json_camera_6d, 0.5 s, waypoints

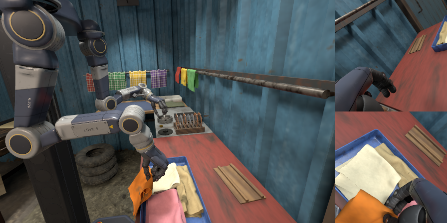R -63 230 561, -30 92 24, 90 19 38, 0, tips 17 44 122, 23 57 125, 6 54 124, -10 43 56, -22 42 51. L -44 15 1054, 34 94 4, -71 22 67, 45, tips 15 -17 124, 24 -77 125, 7 -77 125, -10 -40 66, -21 -39 60. Base. Camera 1290, -5 -96 -29
{"right": {"position": [-0.063, 0.230, 0.561], "rotation": [-0.310, -0.328, 0.892, 0.903, 0.193, 0.385], "gripper": 0.000, "thumb": [0.017, 0.044, 0.122], "index": [0.023, 0.057, 0.125], "middle": [0.006, 0.054, 0.124], "ring": [-0.010, 0.043, 0.056], "little": [-0.022, 0.042, 0.051]}, "left": {"position": [-0.044, 0.015, 1.054], "rotation": [-0.623, 0.257, -0.739, -0.706, 0.224, 0.672], "gripper": 0.045, "thumb": [0.015, -0.017, 0.124], "index": [0.024, -0.077, 0.125], "middle": [0.007, -0.077, 0.125], "ring": [-0.010, -0.040, 0.066], "little": [-0.021, -0.039, 0.060]}, "base": [0.000, 0.000, 0.000]}

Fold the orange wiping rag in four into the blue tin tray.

{"right": {"position": [-0.046, 0.232, 0.564], "rotation": [-0.302, -0.328, 0.895, 0.907, 0.188, 0.376], "gripper": 0.000, "thumb": [0.018, 0.058, 0.116], "index": [0.022, 0.049, 0.122], "middle": [0.005, 0.046, 0.120], "ring": [-0.011, 0.043, 0.056], "little": [-0.021, 0.042, 0.051]}, "left": {"position": [-0.044, 0.015, 1.053], "rotation": [-0.623, 0.257, -0.739, -0.706, 0.224, 0.672], "gripper": 0.045, "thumb": [0.015, -0.017, 0.124], "index": [0.024, -0.076, 0.125], "middle": [0.006, -0.077, 0.125], "ring": [-0.010, -0.041, 0.066], "little": [-0.021, -0.040, 0.059]}, "base": [0.000, 0.000, 0.000]}
